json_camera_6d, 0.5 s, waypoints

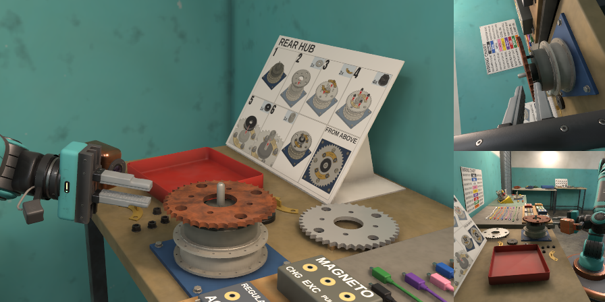R -125 63 836, 98 17 -6, -14 94 32, 16. Base. Camera 438, 0 -95 -32
{"arm": {"position": [-0.125, 0.063, 0.836], "rotation": [-0.107, 0.311, -0.944, -0.138, 0.936, 0.324], "gripper": 0.016}, "base": [0.000, 0.000, 0.000]}

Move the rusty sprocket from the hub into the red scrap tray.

{"arm": {"position": [-0.109, 0.034, 0.824], "rotation": [-0.109, 0.317, -0.942, -0.708, 0.641, 0.297], "gripper": 0.016}, "base": [0.000, 0.000, 0.000]}
